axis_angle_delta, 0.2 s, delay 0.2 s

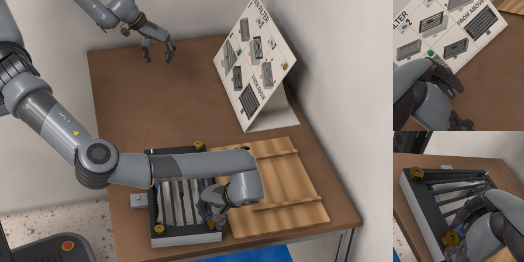R 457 -510 74, 1 1 -100, -23 97 1, 33, tips 17 22 124, 26 71 124, 6 71 124, -13 41 67. L 573 131 155, -1 2 -100, -95 33 2, 46, tips 17 -16 124, 26 -78 125, 6 -78 125, -15 -78 121. Base. Camera -22 -1447 1307, 32 68 -66, 90 -43 -1

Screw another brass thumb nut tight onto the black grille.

right position: -0.1 -0.1 -0.4; rotation: -0.01 0.02 1.00 35.3; thumb: 0.0 0.0 0.0; index: 0.0 0.0 0.0; middle: 0.0 0.1 0.0; ring: 0.0 0.0 0.0
left position: 0.0 0.0 0.0; rotation: -0.89 0.45 0.06 0.1; gripper: 4.6; thumb: 0.0 0.1 0.0; index: 0.0 0.0 0.0; middle: 0.0 -0.1 -0.1; ring: 0.0 0.0 0.0
base: 0.0 0.0 0.0
